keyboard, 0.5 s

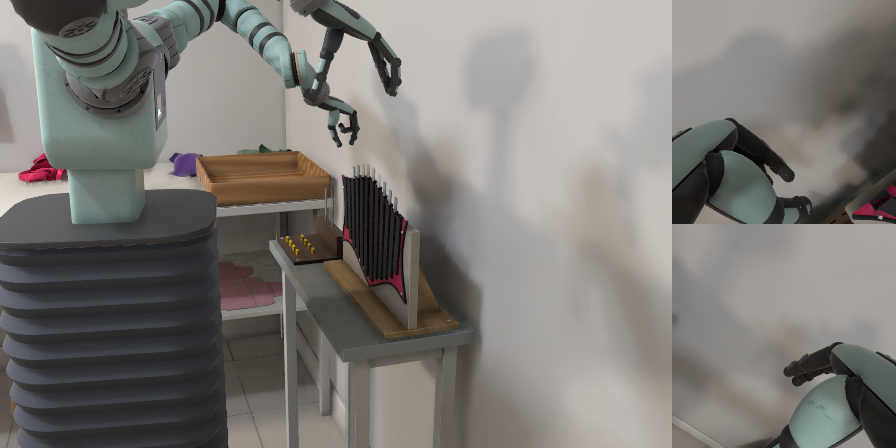R 23 98 928, 0 100 0, 99 0 14, 81, tips 13 -10 103, 18 89 104, 3 90 105. L 21 290 1588, 9 100 2, -92 9 -38, 8, tips 13 -25 104, 13 -55 105, 5 -36 63. Base. Camera 581, 0 29 96, 100 0 0

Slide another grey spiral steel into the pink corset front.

L> a25 f60 w90
